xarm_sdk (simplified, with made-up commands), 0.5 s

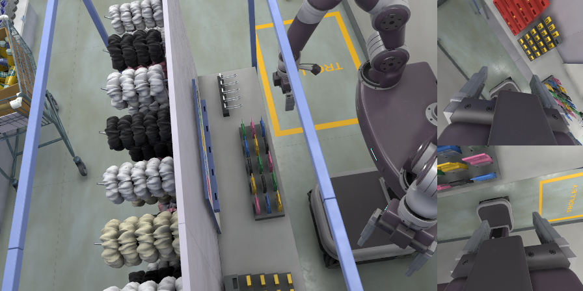R 345 -230 151, 0 0 -100, 0 -100 0, 94. L 271 396 392, 28 27 -92, 71 -71 0, 94. Base. Camera 551 585 1246, 4 -51 -86, -99 12 -12
right.set_servo_cartesian([345.4, -230.1, 150.8, -180.0, -0.2, 0.0])
right.set_gripper_position(850)
left.set_servo_cartesian([271.2, 396.2, 391.6, 179.7, -23.0, 45.2])
left.set_gripper_position(850)
base.move(0.0, 0.0, 0.0)

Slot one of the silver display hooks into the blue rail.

right.set_servo_cartesian([420.2, -277.8, 124.6, -184.3, -19.2, 0.3])
left.set_servo_cartesian([271.3, 396.4, 391.4, 179.8, -23.1, 45.2])
